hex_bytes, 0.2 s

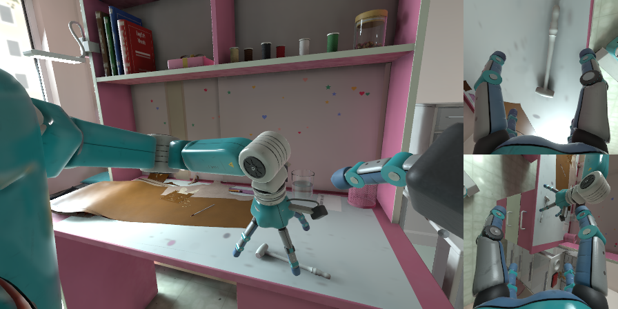R 128 105 125, -10 66 75, 79 -40 46, 126, tips 0 -73 123, 72 0 123, 0 72 123, -72 0 123. L 85 290 429, 15 94 30, 29 25 -92, 126, tips 0 78 121, 73 0 123, 0 -73 123, -91 0 113. Camera 345, -1 22 97, 100 4 0

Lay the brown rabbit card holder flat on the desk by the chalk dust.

8008008008008008000008008008008008008008008008008008008007C468971B8197D878100080080080080080080080080080085880082A
